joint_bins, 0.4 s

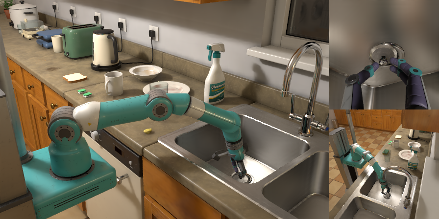R joints 29 74 42 -14 56 -106, 591 -291 37, 24 -13 -96, 48 88 1, 21, tips 0 -18 120, 10 18 122, -10 18 122. Torso joints 524. Camera -276 -915 777, 57 71 -42, 78 -63 0

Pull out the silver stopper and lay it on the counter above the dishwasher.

128 134 124 128 126 129 71 128 119 131 128 135 130 128 135 130 128
